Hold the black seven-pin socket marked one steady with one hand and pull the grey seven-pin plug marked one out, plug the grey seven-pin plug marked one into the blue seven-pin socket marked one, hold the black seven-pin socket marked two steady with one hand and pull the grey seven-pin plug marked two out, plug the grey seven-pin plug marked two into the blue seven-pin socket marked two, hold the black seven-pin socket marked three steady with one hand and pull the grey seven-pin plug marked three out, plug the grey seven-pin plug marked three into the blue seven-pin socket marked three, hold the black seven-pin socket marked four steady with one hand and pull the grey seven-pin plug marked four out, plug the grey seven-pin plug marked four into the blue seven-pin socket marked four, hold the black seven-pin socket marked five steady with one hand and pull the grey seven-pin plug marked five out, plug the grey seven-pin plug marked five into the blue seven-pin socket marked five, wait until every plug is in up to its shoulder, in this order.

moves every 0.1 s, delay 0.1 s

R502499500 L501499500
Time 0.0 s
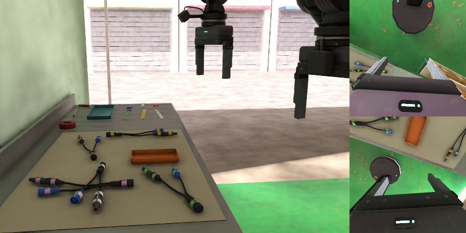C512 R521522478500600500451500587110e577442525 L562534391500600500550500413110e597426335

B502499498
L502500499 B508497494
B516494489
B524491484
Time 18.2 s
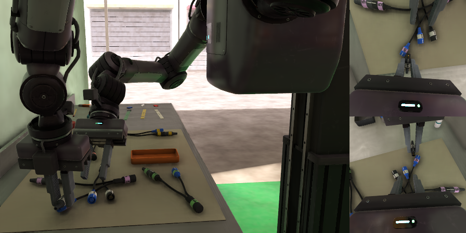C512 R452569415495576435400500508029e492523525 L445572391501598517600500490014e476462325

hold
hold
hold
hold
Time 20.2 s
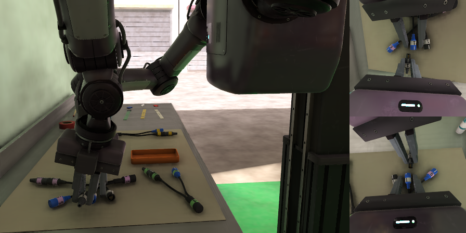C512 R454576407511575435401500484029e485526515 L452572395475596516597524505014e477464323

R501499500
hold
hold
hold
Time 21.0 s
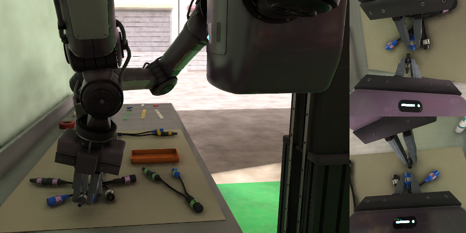C512 R454575407512575435401503485016e484526515 L452572395475596516597524505014e477464323

R498490500501504490500 L501499502
R500492500501504491500 L501499502
R500495500501503493500 L501499502
R500498500500502495500e493495499
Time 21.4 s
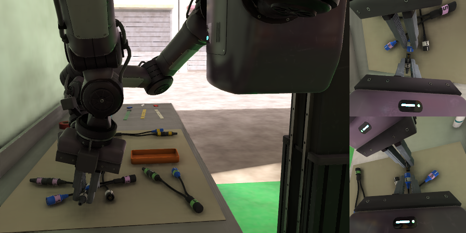C512 R453571407519574436402517491016e481525512 L452572396475596516597524505014e477464323

R500499500500501497500 L501500501
R500500500500501498500e494494501
hold
L501499500
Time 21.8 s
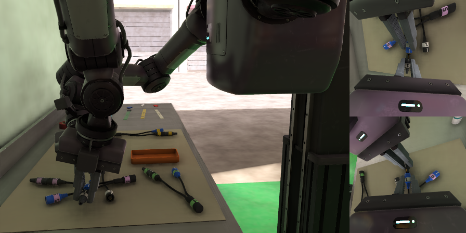C512 R452571407523573436403525494016e479523512 L452572397475596516597524505014e476464324

hold
hold
hold
hold
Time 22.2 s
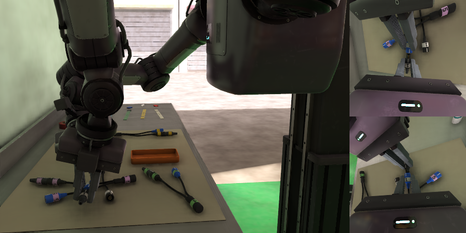C512 R452571407523573435403525494016e478523513 L452572397475596516597524505014e476464324

hold
hold
hold
hold
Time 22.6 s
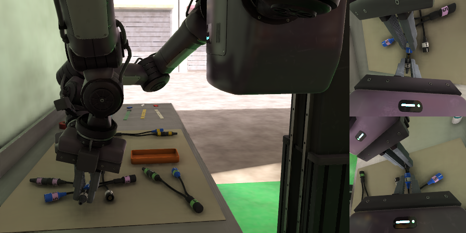C512 R452571407523573435403525494016e478523513 L452572397475596516597524505014e476464324

L501500500502499502500e502499497
L502501501504499502500
R501499500 L502500502504500501500
L501500502
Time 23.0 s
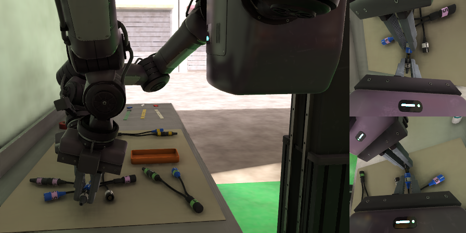C512 R452571407523573435403525494016e478523513 L453572397474595518596526507014e477464323

L500500503
L500499505
L501499505
L501499505501500501500
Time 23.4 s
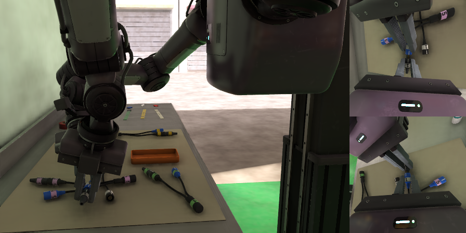C512 R452571407523573435403525494016e478523513 L452572399473594520596526507014e477465323

hold
hold
hold
hold
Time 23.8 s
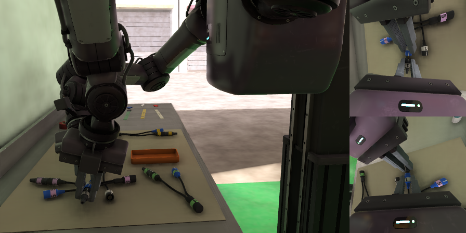C512 R452571408523573436403525494016e478523513 L452572399473594520596526507014e477465323

L500499505502500500500
L500498508503500500500
L500498511504500500500
L500497513504501501500
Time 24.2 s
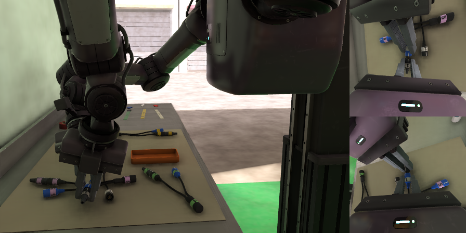C512 R452571408523573436403525494016e478523513 L452573400473594521596526508014e477465323

L500497514504501501500
L500497515
L500496515505501500500
L500496514
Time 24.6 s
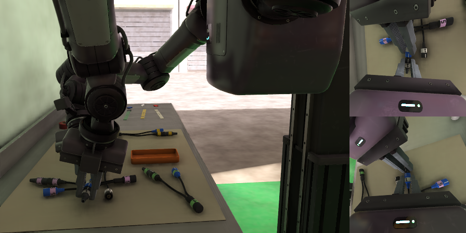C512 R452571410523574437403525495016e478522513 L452573403473594523596526508014e476466324

hold
L501496510
L501496506502500501500
L502497501500500501500
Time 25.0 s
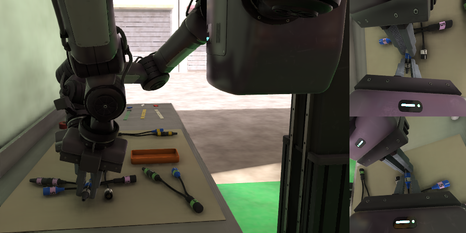C512 R452571410523574437403525495016e478522513 L452573403473593524596525508014e476466324

L502498496498501500500
L502499492497501500500
L502499493497500500500
L502500494
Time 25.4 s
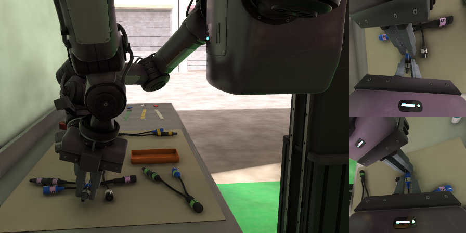C512 R452571408523573435403525494016e478523513 L452572401473594521596526507014e476465324

hold
hold
hold
hold
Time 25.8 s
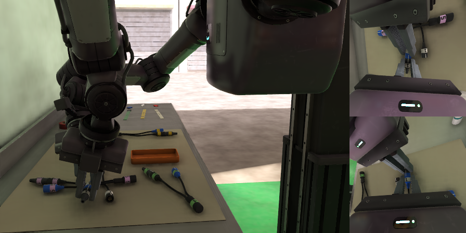C512 R452571407523572435403525494016e478523512 L452572400473594520596526506014e476465324

hold
hold
hold
hold
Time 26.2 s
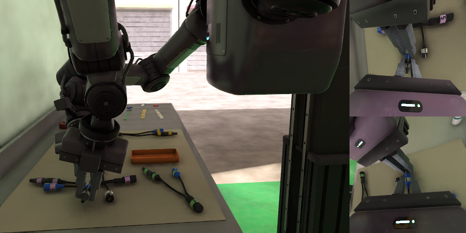C512 R452571407523572435403525494016e478523512 L452572400473594520596526506014e476465324

hold
hold
hold
hold
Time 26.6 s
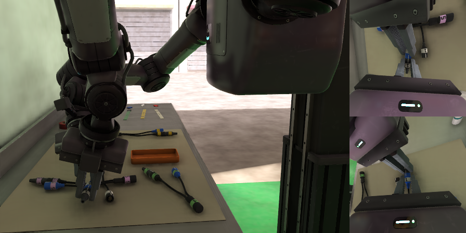C512 R452571407523572435403525494016e478523512 L452572400473594520596526506014e476465324

hold
hold
hold
hold
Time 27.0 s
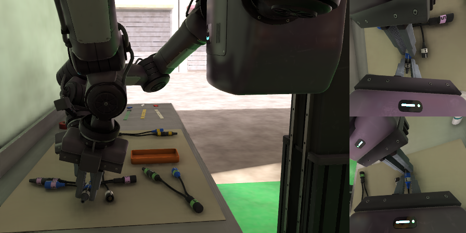C512 R452571407523572435403525494016e478523512 L452572400473594520596526506014e476465324

hold
hold
hold
hold
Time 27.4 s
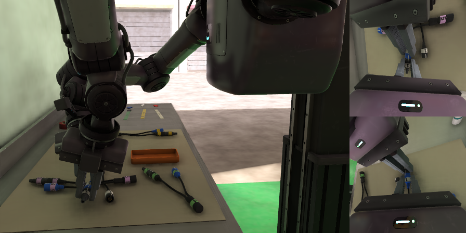C512 R452571407523572435403525494016e478523512 L452572400473594520596526506014e476465324

hold
hold
hold
hold
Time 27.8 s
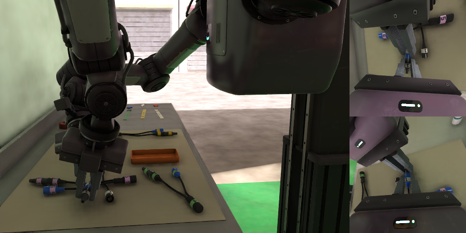C512 R452571407523572435403525494016e478523512 L452572400473594520596526506014e476465324

hold
hold
hold
hold
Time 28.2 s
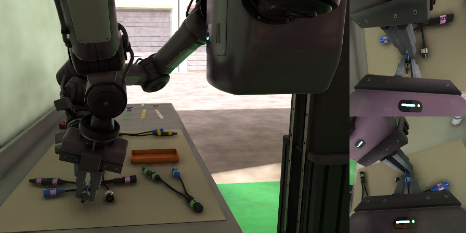C512 R452571407523572435403525494016e478523512 L452572400473594520596526506014e476465324

hold
hold
hold
hold
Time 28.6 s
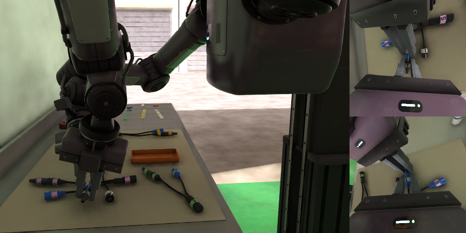C512 R452571407523572435403525494016e478523512 L452572400473594520596526506014e476465324

hold
hold
hold
R501500502 L501500500500500500500
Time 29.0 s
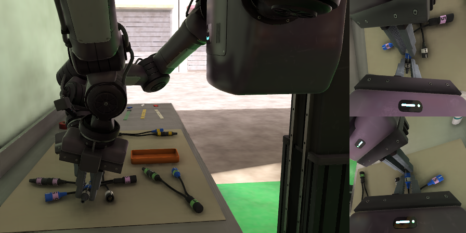C512 R452571407523572435403525494016e478523512 L452572400473594520596526506014e476465324

R502501502 L502501501501500500500
R502503502 L502503501
R502505501 L502504500
R501506500 L501505500
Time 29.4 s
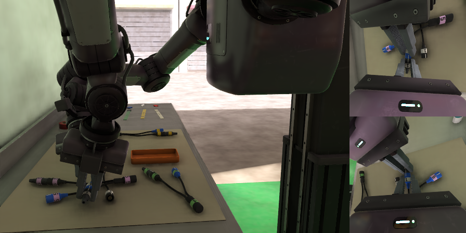C512 R453572407523573435403525494016e479523513 L453573401473594521596526507014e476466324

R501506500 L501506500
R501504500 L501504500
R501501500500500501515 L501501500501500500514
R501500500500500500506 L501500500501500500508
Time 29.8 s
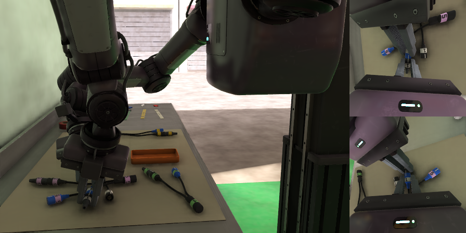C512 R453574407523573435403525494016e479524512 L453576401473594521596526507014e476468324

hold
hold
hold
hold
